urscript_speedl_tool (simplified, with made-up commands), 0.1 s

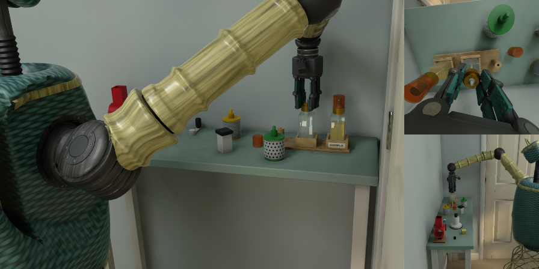R 306 397 1340, 0 100 0, -74 0 67, 33. Camera 544, -2 34 94, 100 7 0

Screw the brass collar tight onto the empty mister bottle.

speedl(in_tool([-0.002, 0.001, 0.006, -0.01, -0.01, 1.84]), a=5)
rq_move(203)
